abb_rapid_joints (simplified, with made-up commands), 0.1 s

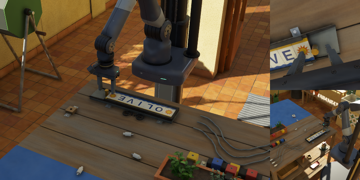R joints 11 33 99 0 47 -10, 456 -78 47, 1 0 -100, -2 -100 0, 55. Torso joints 444. Base. Camera 1648 624 962, -75 -35 -56, -43 90 0
MoveAbsJ [11.2,33.2,99.4,0.1,46.9,-9.9], v10, fine, tool0;
g_MoveTo 54.9;
Set_torso [443.9];
Set_base [0.0,0.0,0.0];

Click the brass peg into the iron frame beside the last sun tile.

MoveAbsJ [11.3,28.9,99.0,0.1,51.6,-9.9], v200, fine, tool0;
g_MoveTo 89.9;
Set_base [0.1,0.0,0.0];
